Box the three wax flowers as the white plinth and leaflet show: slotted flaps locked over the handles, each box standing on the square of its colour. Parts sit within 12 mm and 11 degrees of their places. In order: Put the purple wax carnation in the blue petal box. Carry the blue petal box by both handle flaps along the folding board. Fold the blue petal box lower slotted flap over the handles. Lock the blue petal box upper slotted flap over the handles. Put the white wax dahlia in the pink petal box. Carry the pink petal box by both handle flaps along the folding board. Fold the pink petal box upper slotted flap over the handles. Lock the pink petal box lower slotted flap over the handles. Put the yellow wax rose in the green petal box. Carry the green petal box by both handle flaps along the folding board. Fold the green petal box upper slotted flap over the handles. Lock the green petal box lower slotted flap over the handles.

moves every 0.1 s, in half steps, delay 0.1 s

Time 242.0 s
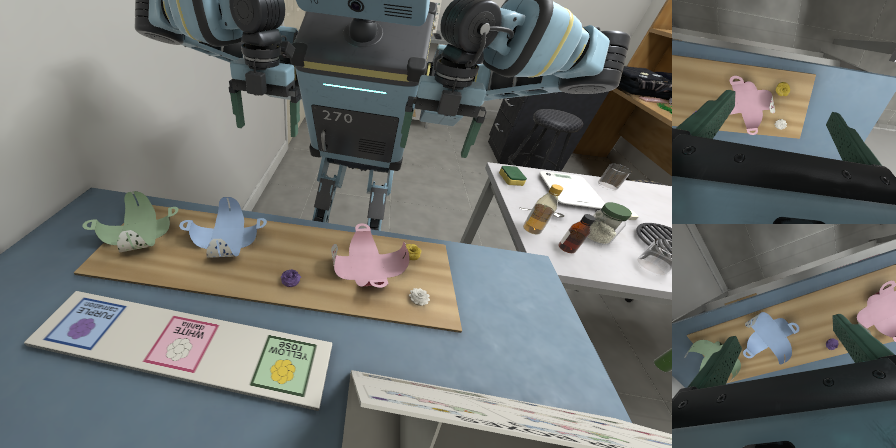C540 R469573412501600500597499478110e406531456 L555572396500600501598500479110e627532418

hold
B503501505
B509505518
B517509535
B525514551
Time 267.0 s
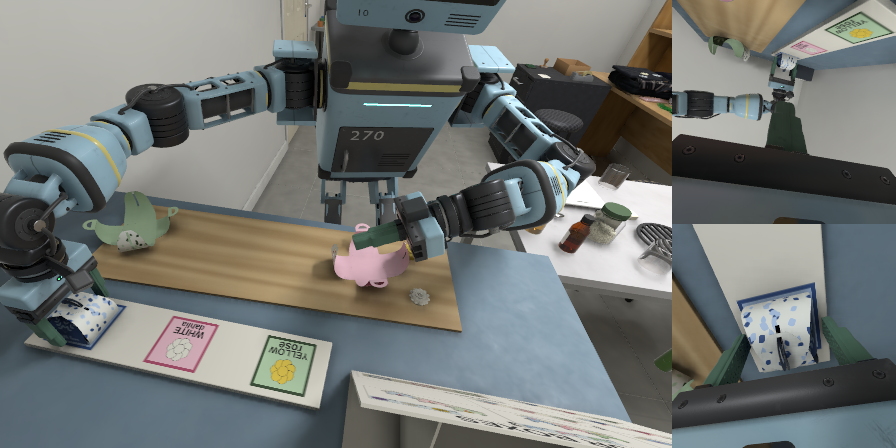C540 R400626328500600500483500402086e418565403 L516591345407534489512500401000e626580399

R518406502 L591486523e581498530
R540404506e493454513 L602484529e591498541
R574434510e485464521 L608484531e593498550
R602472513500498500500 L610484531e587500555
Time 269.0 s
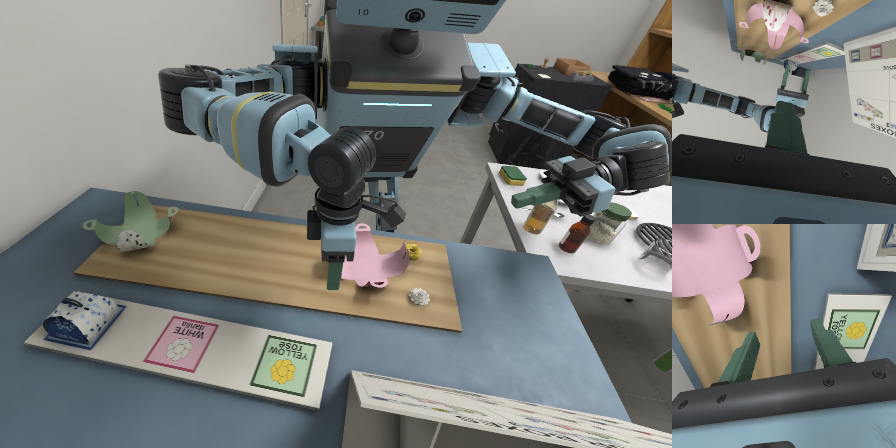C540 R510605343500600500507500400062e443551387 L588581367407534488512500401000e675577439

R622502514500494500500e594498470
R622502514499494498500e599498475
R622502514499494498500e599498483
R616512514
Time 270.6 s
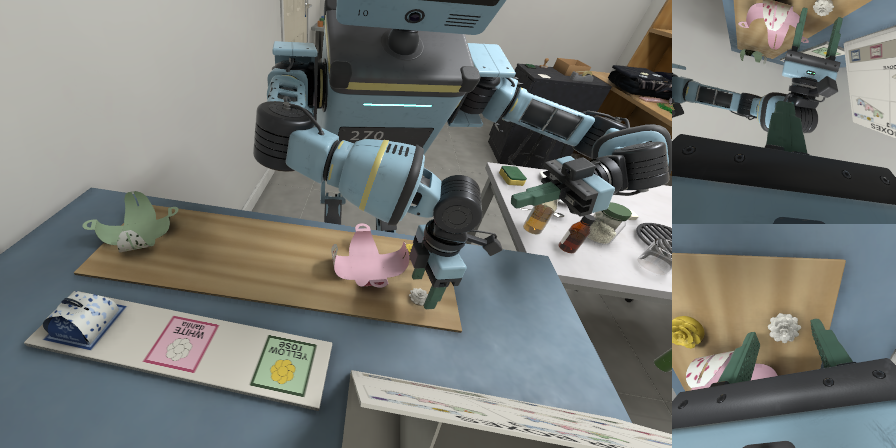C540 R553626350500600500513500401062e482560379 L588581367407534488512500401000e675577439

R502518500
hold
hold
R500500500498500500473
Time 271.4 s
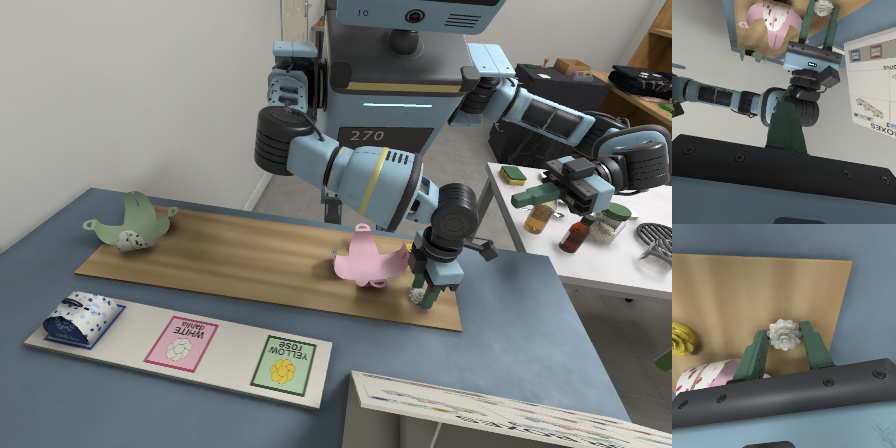C540 R553629350500600500513499401040e482562379 L588581367407534488512500401000e675577439

hold
R500472500
R500440500
R500412500
R493404504
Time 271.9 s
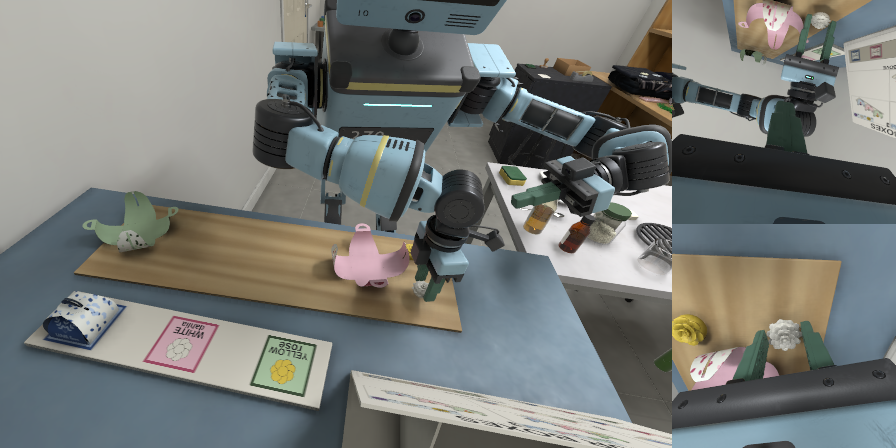C540 R553620350500600499514499401040e482559379 L588581367407534488512500401000e675577439

R472416522e466448506
R446440544502500500500
R427468560
R418490566
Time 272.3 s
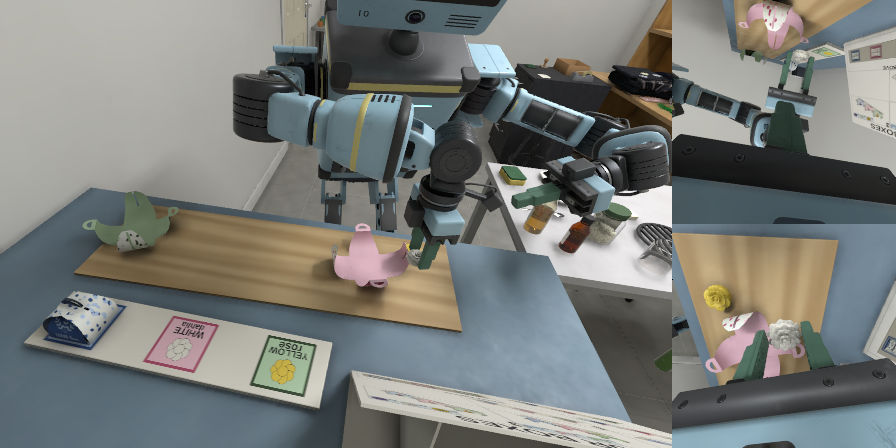C540 R546604356501600499514499401040e474549380 L588581367407534488512500401000e675578439

R420514567
R430532559
R455546540
R479550519502498500500
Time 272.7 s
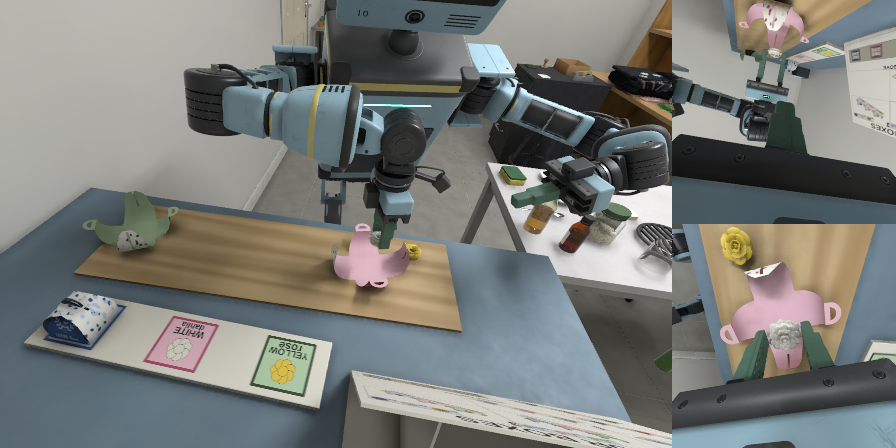C540 R529608369500600499514499401040e455549383 L588581367407534488512500401000e675578439

R492534506
hold
hold
hold
R500522500500502500500e504500499
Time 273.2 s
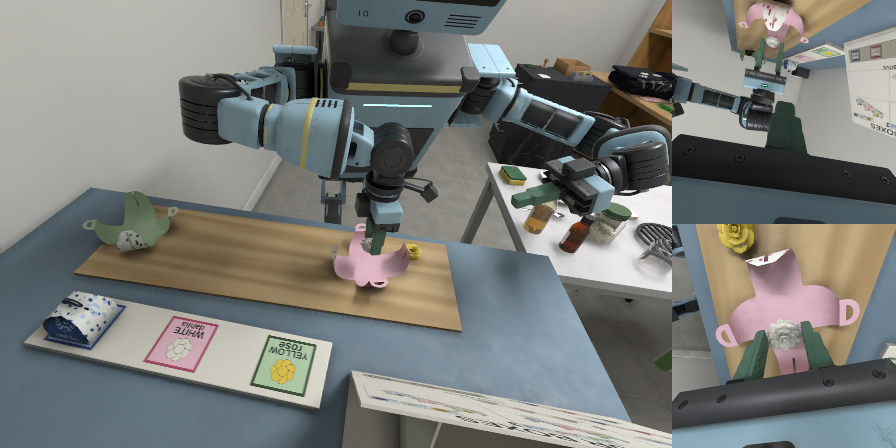C540 R528614370500600500515500401040e452553383 L588581367407534488512500401000e675577439

R498544500e500514498
R498552500
R498552501
R500540500
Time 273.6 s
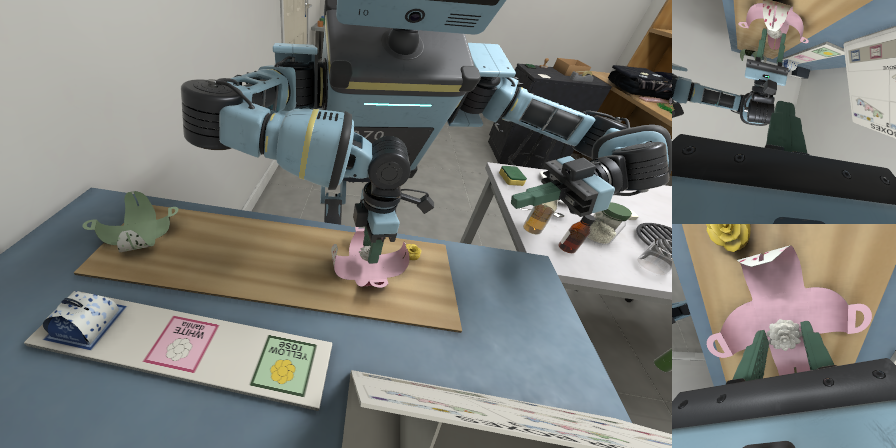C540 R528621370500600500514500401040e452556383 L588581367407534488512500401000e675577439

R500532500
R500518500
R500508500500500500514
hold
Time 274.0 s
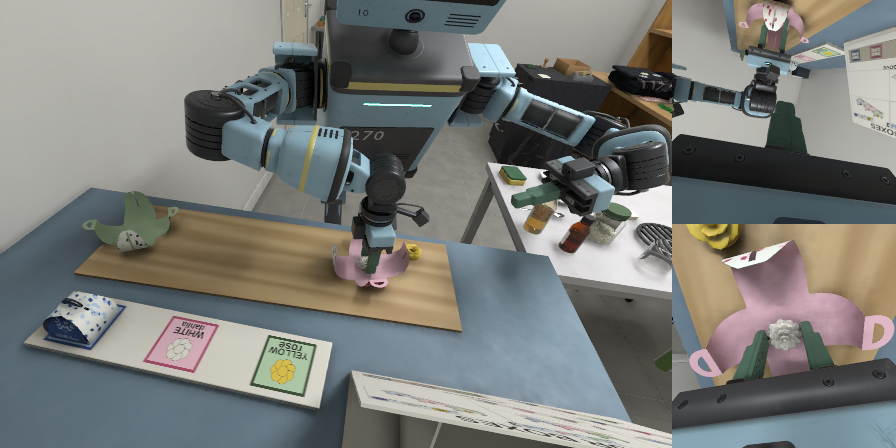C540 R527628370500600500514500401040e452559382 L588581367407534488512500401000e675577439

hold
hold
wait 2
R500478500500500500540
R500454500502500500540
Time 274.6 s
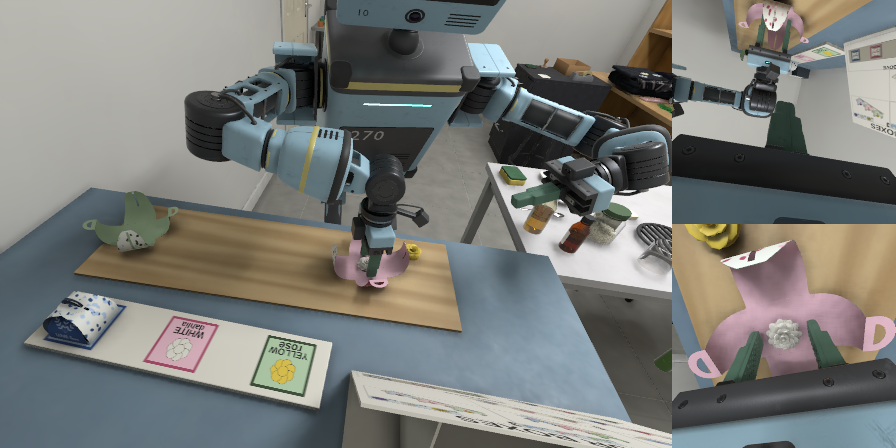C540 R527628370500600500514500401054e452560382 L588581367407534488512500401000e675577439

R500434498508500502540
R500430490516500502534
R506448468524500502500
R507474448526500502500
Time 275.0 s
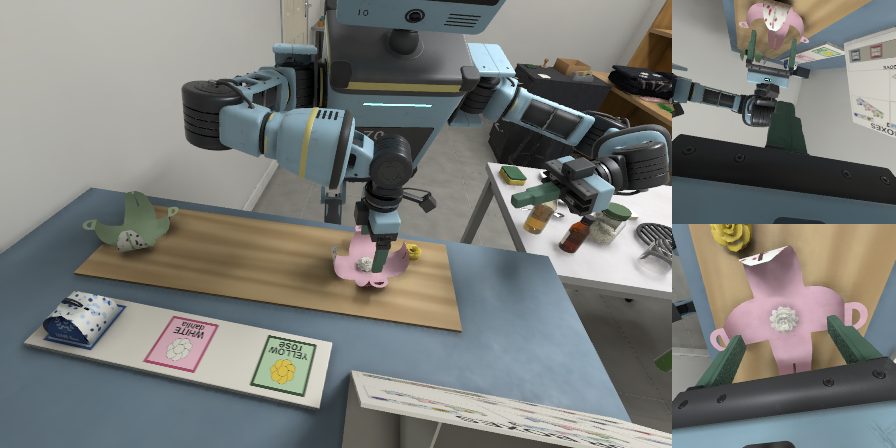C540 R528616369499600506514506401105e453554383 L588581367407534488512500401000e675577439

R508492444520500503500
R505500454510500502500
R502502476
R500502492
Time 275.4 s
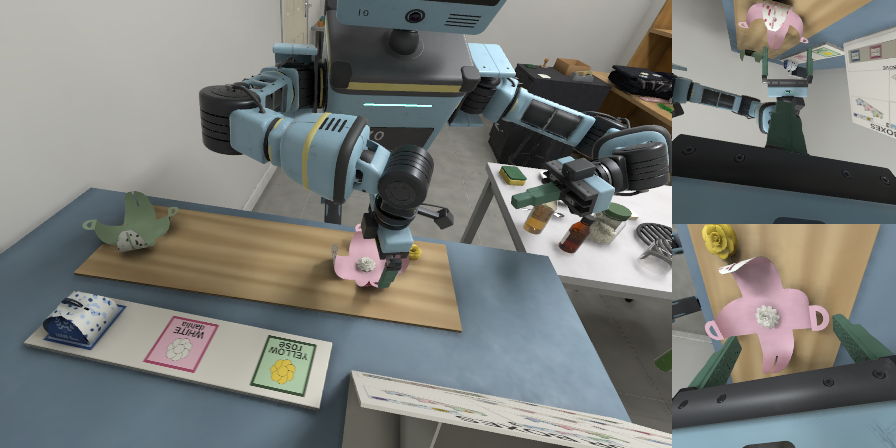C540 R529612358497598521514521403110e461556381 L588581367407534488512500401000e675577439

hold
hold
R502506500522500503500
R501512502544500507500
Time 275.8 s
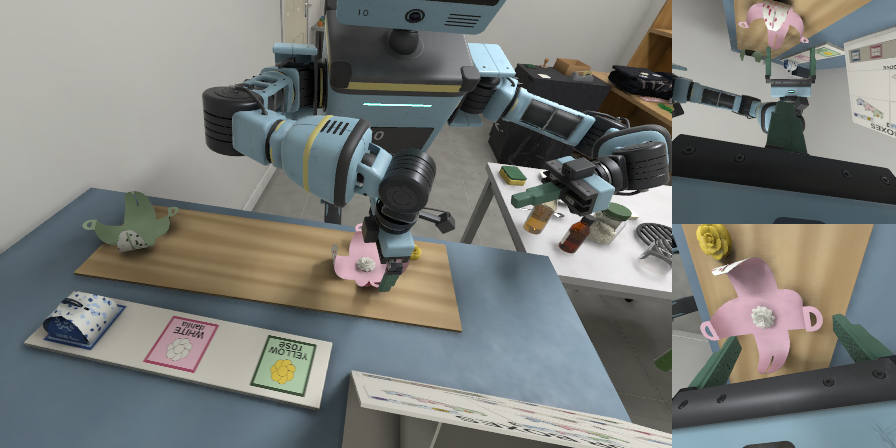C540 R529613358497598522513522403110e461556380 L588581367407534488512500401000e675577439

R502518509542500504500
R499518514526500502500e524518496
R496506517512500501500
R498490518
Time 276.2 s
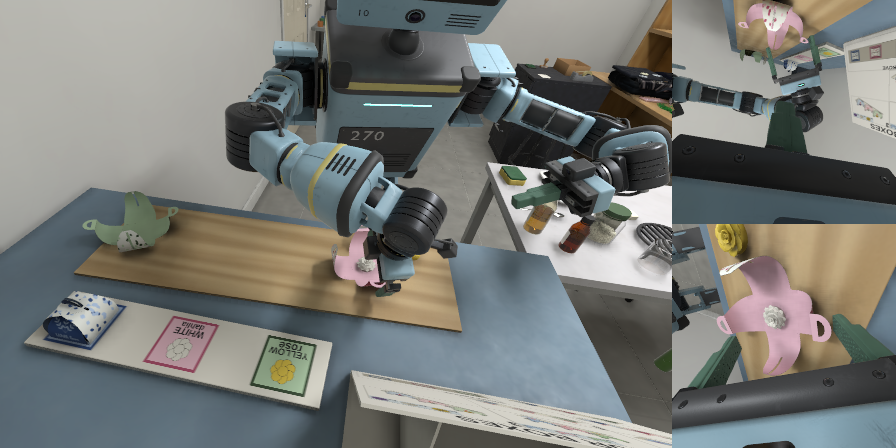C540 R529616360494588546512547412110e470561379 L588581367407534488512500401000e675577439

R497484520496500501500
R499484522492500500500
R497488528484500498500
R496494534476500496500
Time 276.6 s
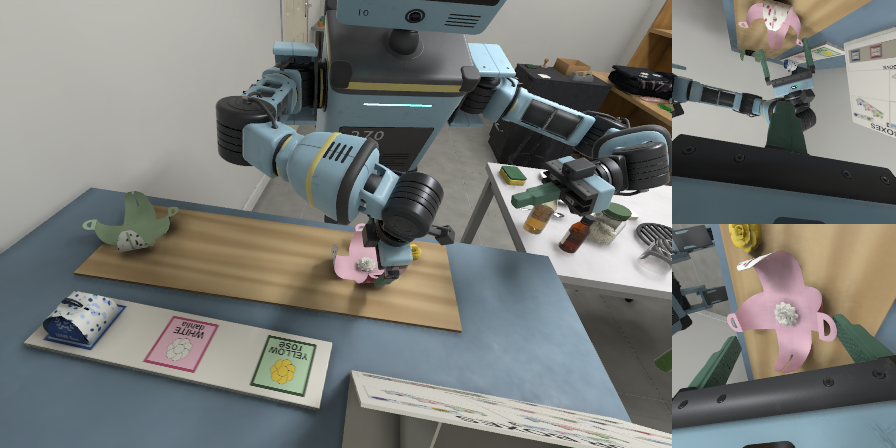C540 R529613364494590543512543411110e466559379 L588581367407534488512500401000e675577439

R494502542468500496500
R495508546464500495500
R494514548462500495500
R494516550466500496500
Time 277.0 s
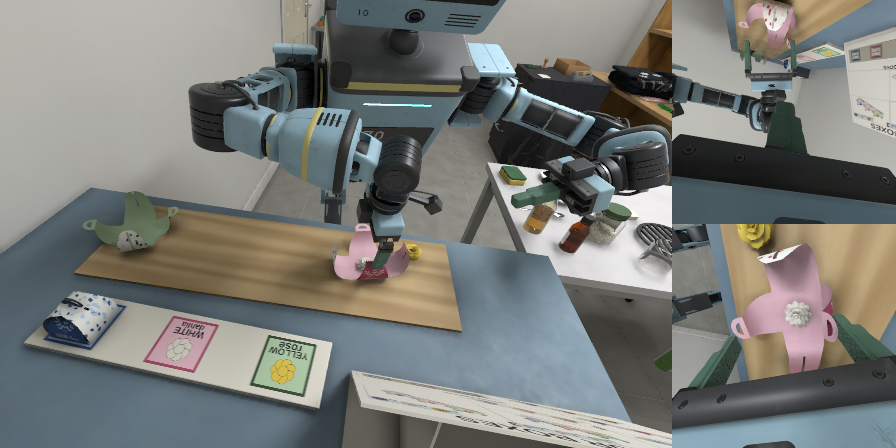C540 R527614373497598519513520403110e456555382 L588581367407534488512500401000e675577439

R495514546470500495500
R497512538476500496500e482488508
R499506522e491488504
R499502506496500499500
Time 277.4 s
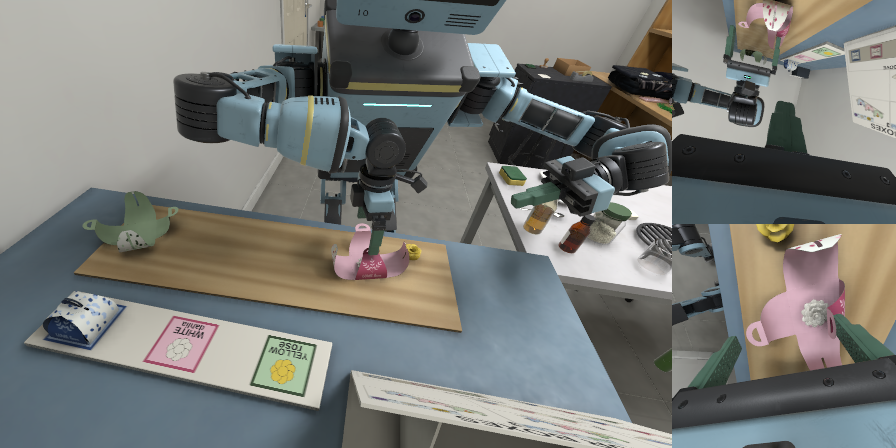C540 R526617382500600499514499401110e449553384 L588581367407534488512500401000e675577439

R500500500500500500500
hold
hold
R499508498482500500500
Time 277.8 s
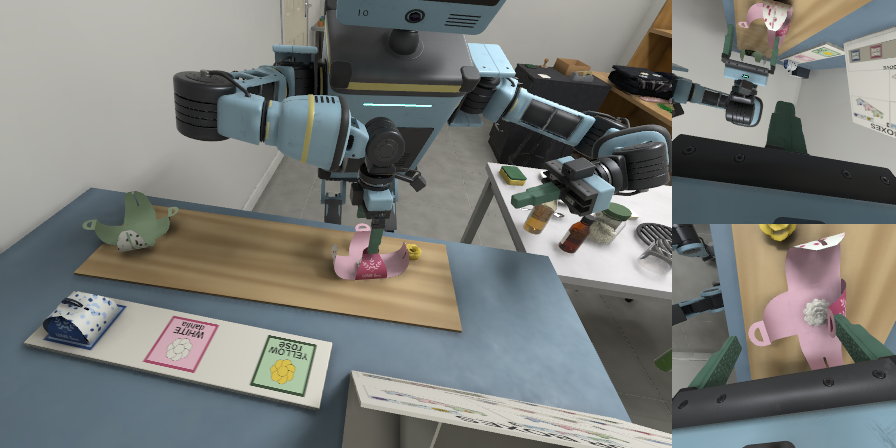C540 R526617382500600498513498401110e449552384 L588581367407534488512500401000e675577439

R499518496460500496500
R500522494446500493500
R501520488444500492500
R504506476462500495500
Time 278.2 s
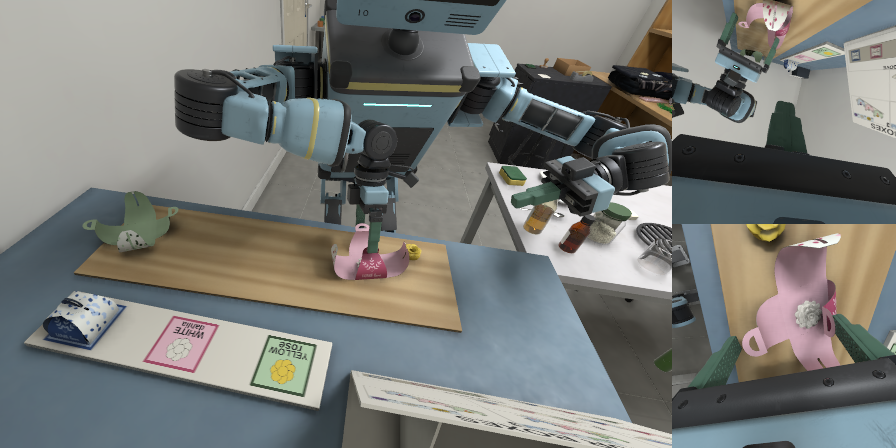C540 R526621381504595469513469406110e449551384 L588581367407534488512500401000e675577439

R506490467
R504486468506500501500e495486503
R501488478516500502500e495486503
R503490478526500502500e495492503 Le500500500
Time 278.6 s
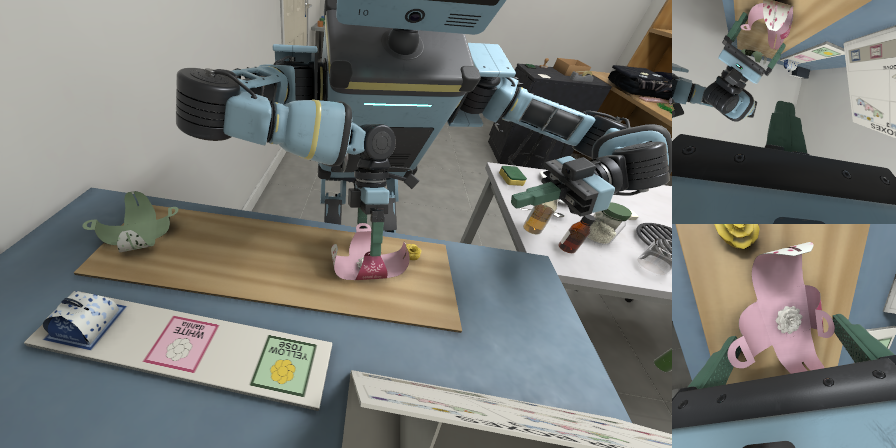C540 R527619375505592462512462409110e450551384 L588581367407534488512500401000e675577439

R504494476534500504500
R502494476538500505500
R503496478538500503500
R502516484532500504500
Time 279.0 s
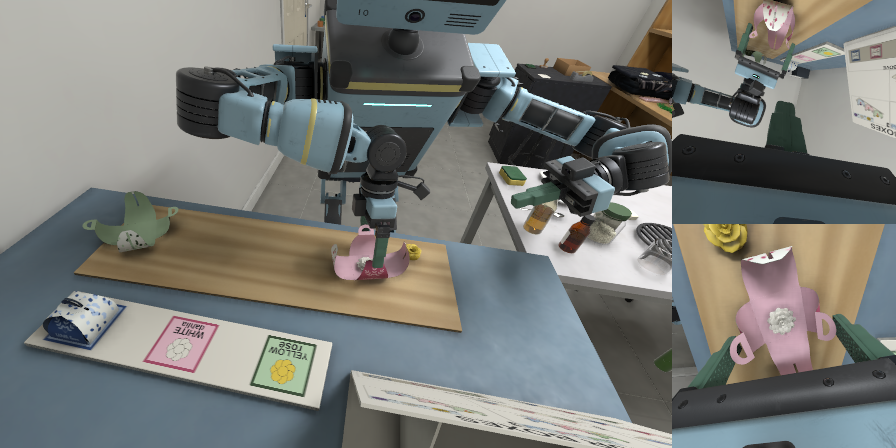C540 R528618370502599486513486402110e450550384 L588581367407534488512500401000e675577439

R500538492522500503500
R500544502512500501500
R500538510504500499460
R498522508500500500460
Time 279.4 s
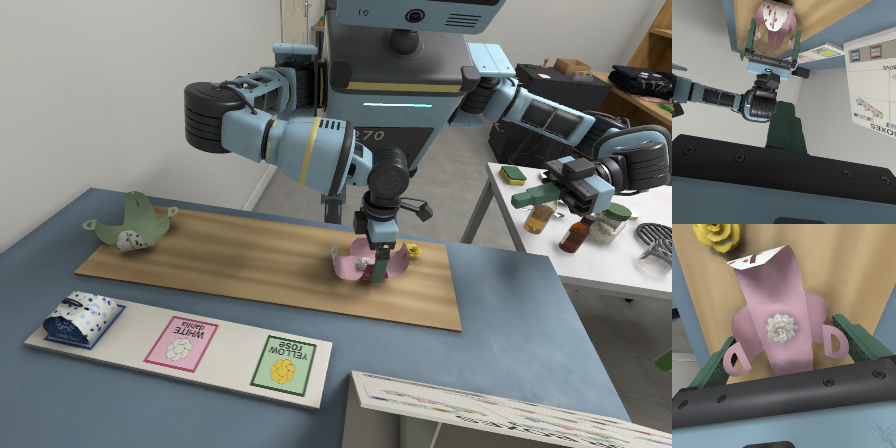C540 R528625369500600501513501401110e453556383 L588581367407534488512500401000e675577439

R499508504498500500460
R500500500498500500473
hold
hold
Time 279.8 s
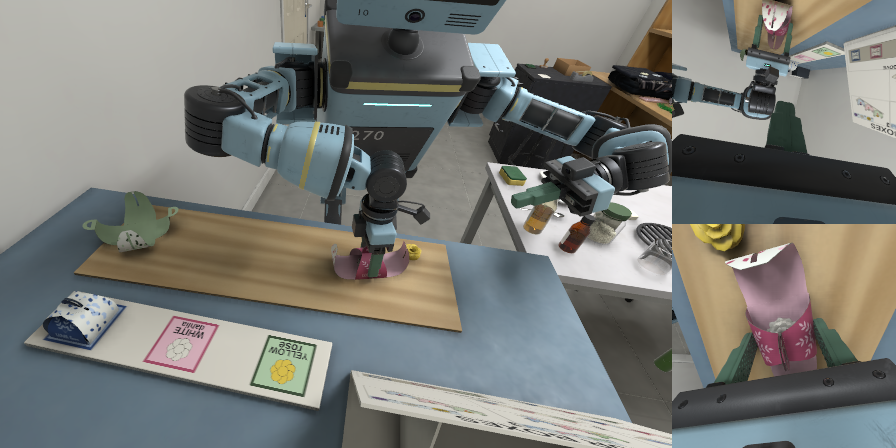C540 R528627370500600500513500401068e453557383 L588581367407534488512500401000e675577439

hold
R500500500500500500495
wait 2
R500464500 L466510498
R499424498e499456506 L429520497
R491394494e493442513 L400528496
R478388488e481444518 L386530494
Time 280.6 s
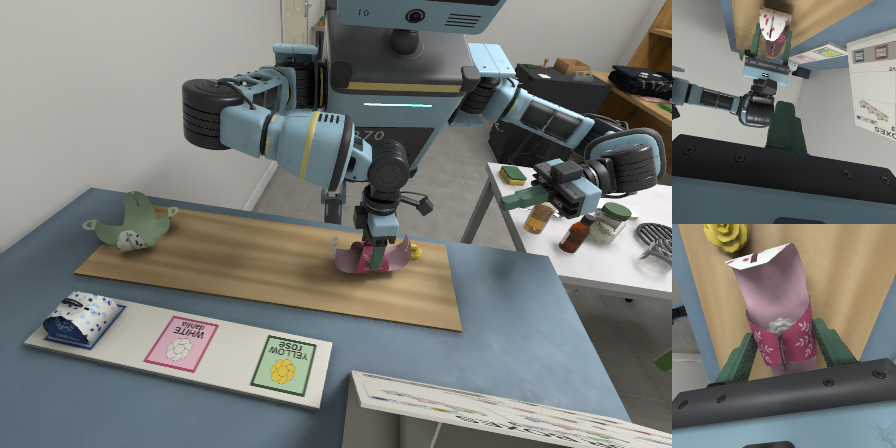C540 R528619370500600500513500401068e452553383 L581583366407534489512500401000e673579435

R447406472502502500500 L378532494
R417440459 L376536494
R414464458 L376532494e435508437
R430480466 L382532493e432502440
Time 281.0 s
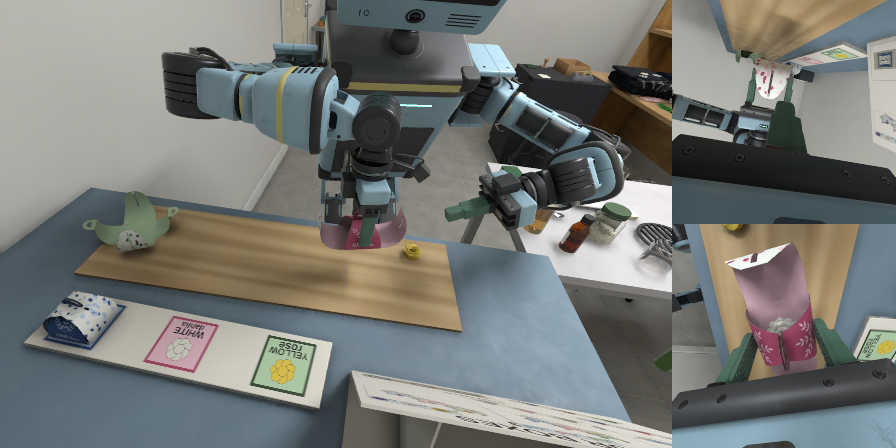C540 R517599364500600501513501401068e443545388 L555590365407534489512500401000e662582422

R464490481 L404526495e442500453
R489496493 L429520497e453502466
L462512497e472500481
Le491498494
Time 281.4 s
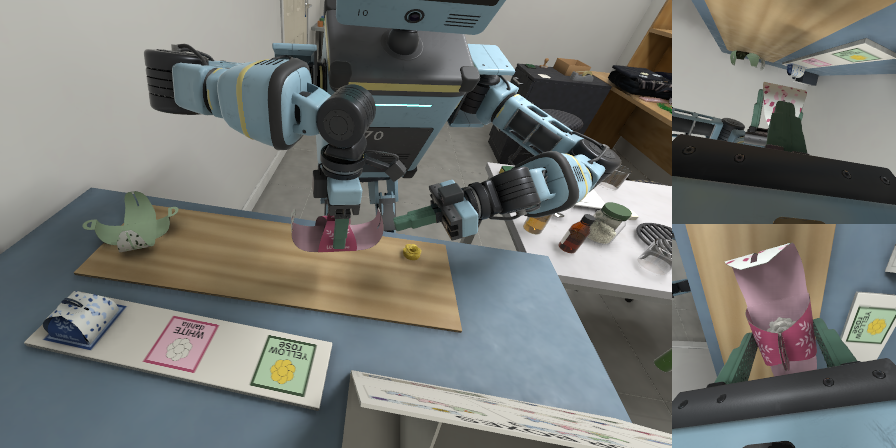C540 R508597360500600501513501401068e437545391 L534596363407534489512500401000e649583411

L500500498
L500500500502500500500
hold
L500500500
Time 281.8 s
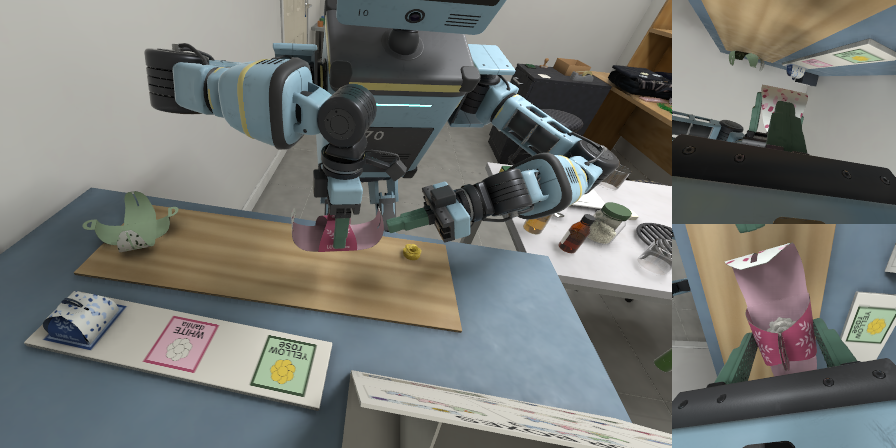C540 R508597360500600501513501401068e437545391 L533596363407534488512500401000e648583410

L498500501
L484504498
L470504495
L468496496
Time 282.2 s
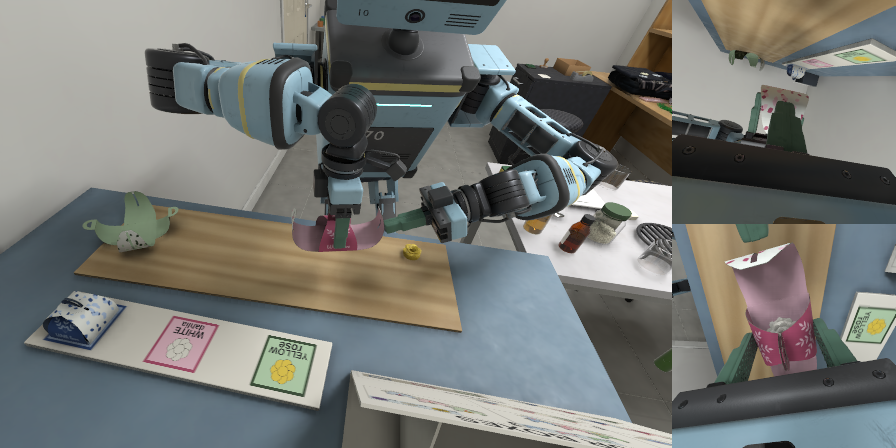C540 R508597360500600501513501401068e437545391 L530597362407534489512501401000e647583410

L472486497
L472482497
L470484497
L470490497e477480484
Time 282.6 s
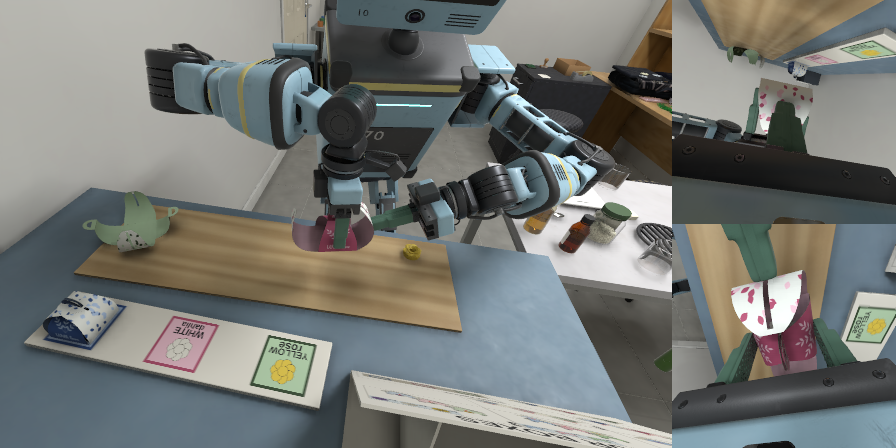C540 R508597360500600501513501401068e437545391 L524594361407534489512500401000e642581406

L470494497e479484486
L474498498
L478500499
L484502498
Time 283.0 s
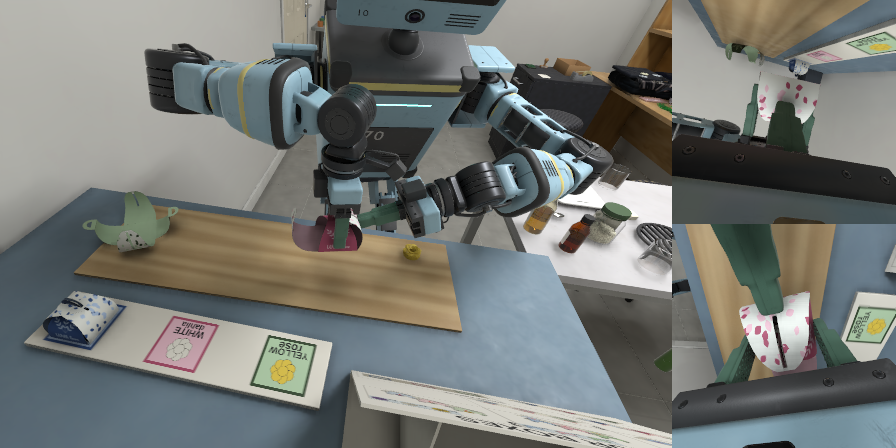C540 R508597360500600501513501401068e438545391 L518593361407534489512500401000e637579403

L488502499
hold
hold
L512500501
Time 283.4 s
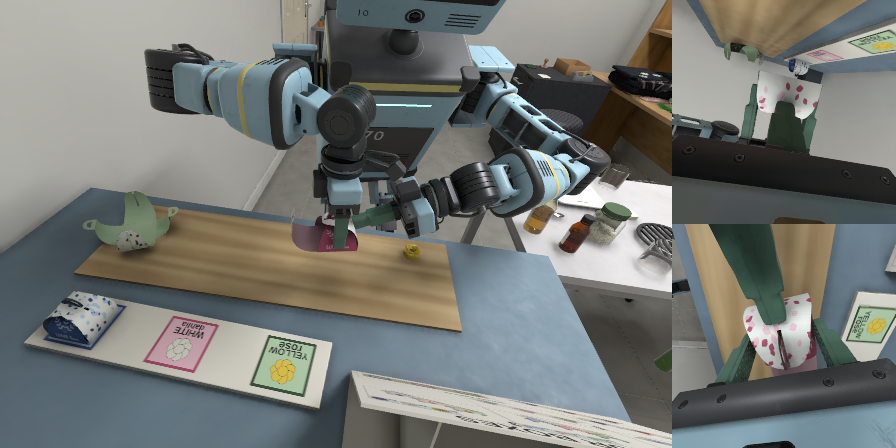C540 R508597360500600501513501401068e437545391 L516593360407534488512500401000e635578402

R502500500500506500500 L526498502
R500500500500536500500 L538500503
R500500500500568500500 L546504505
R500500500498592501500e501486504 L550514506e541514525
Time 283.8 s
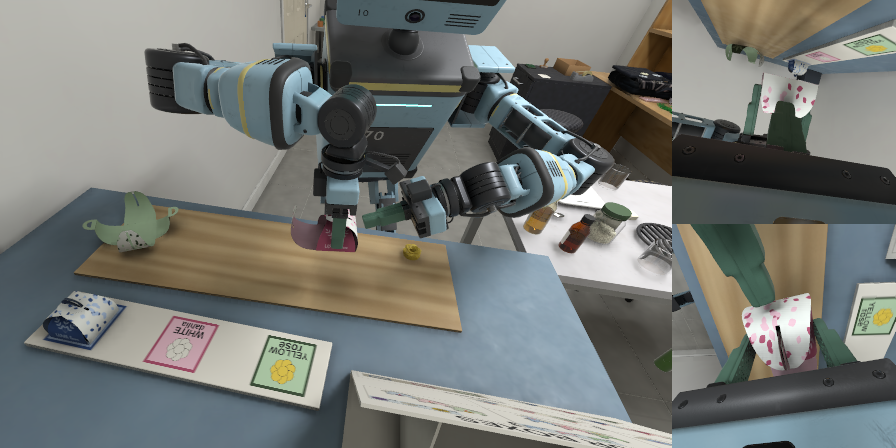C540 R508597360500600501495501400067e438545391 L522593361407534488513500401000e639579404

R500500500498604501500 L550522504e541518527
R500500500500610500500 L540522504e532518522
R500500500500612500500 L529518501e522516518
R500500500500612500500 L514510501
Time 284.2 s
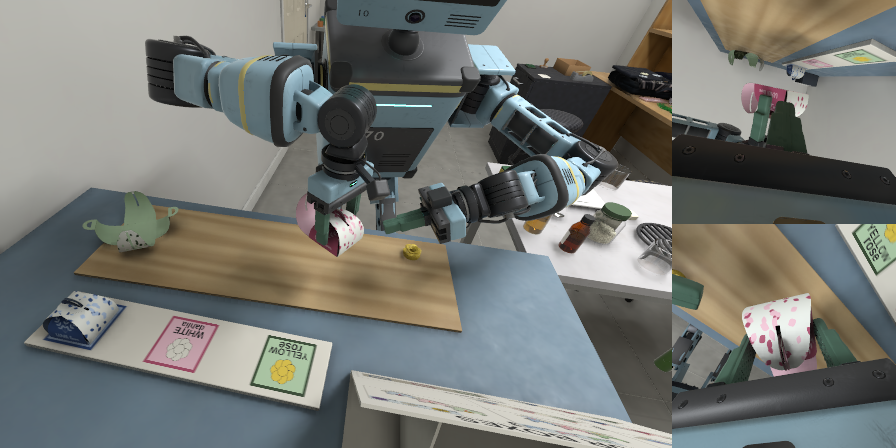C540 R508597360500600501426500432067e438542392 L532597362407534488512500401000e646583409

R500498500498610501500
R500500500500610502500e503482505
R500500500500612500500
R500500500498612500500
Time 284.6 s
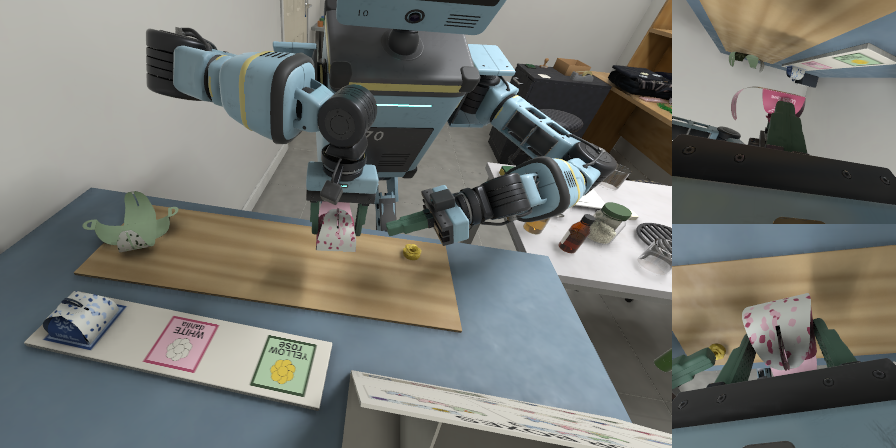C540 R508597360500600500400500508067e438539393 L533598363407534489512500401000e648584411

R500500500500612502500e503482505
R500500500500610500500 L498500500
R500498500500610500500 L496500499
R500500500500604500500e507480506 L492500498
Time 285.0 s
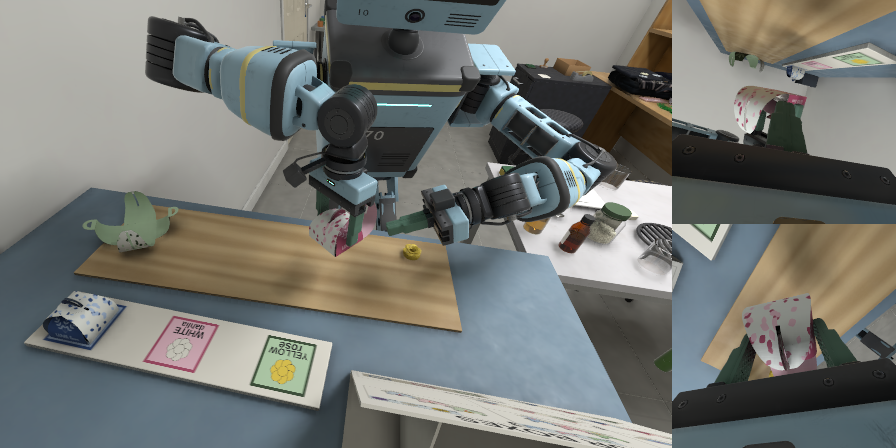C540 R508597360500600500439500579067e439535394 L532598363407534489512500401000e648584410

R500500500500590502500 L488500499
R500500500500554502500 L484498500
L482492500
L478486497
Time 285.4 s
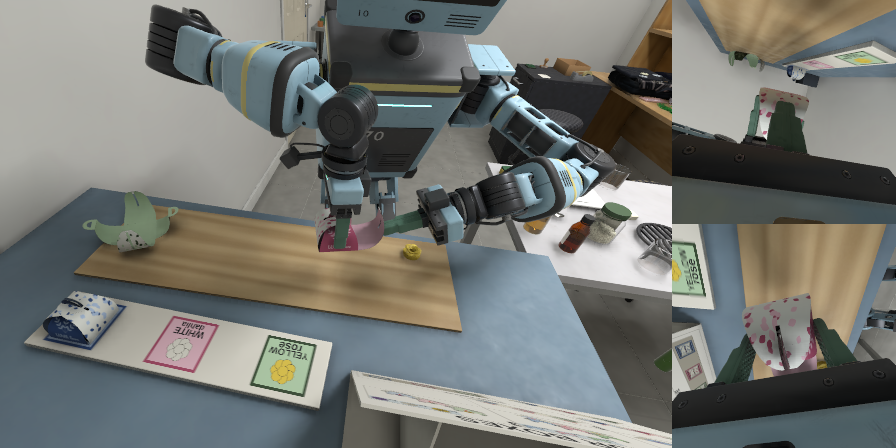C540 R508597360499600501487499599067e440532395 L530598362407534489512500401000e646584409

L476482496
L472480497
L470484497
L470490497e479484486
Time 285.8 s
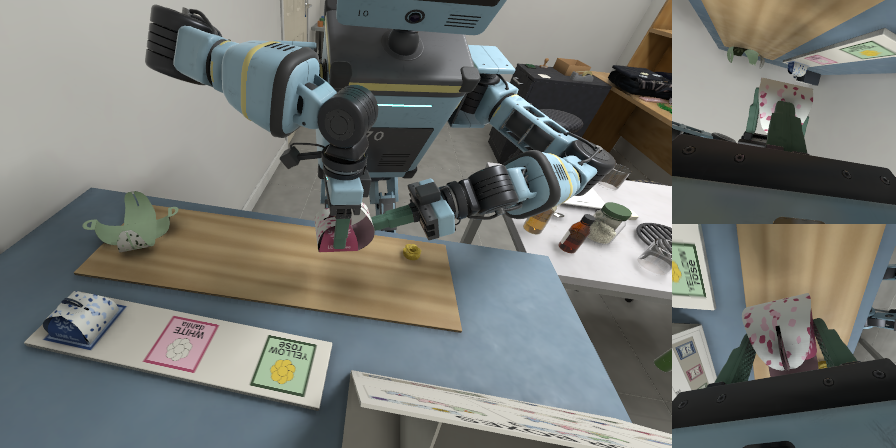C540 R508597360499600501487499599067e440532395 L524594362407534489512500401000e642581406

L470494497e479484486
L474498498
R500500500500502500500 L478500499
R500498500 L482502498
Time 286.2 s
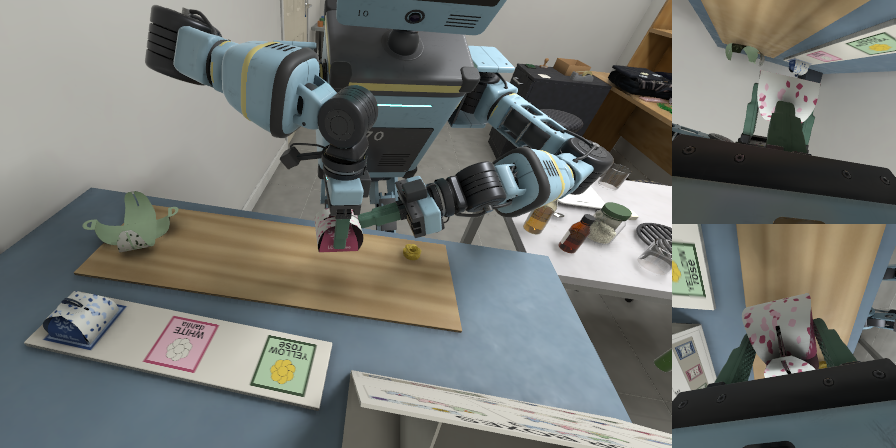C540 R508597360499600501487499599067e440532395 L518593361407534489512500401000e637579403

L486504499
hold
hold
hold
L534496504
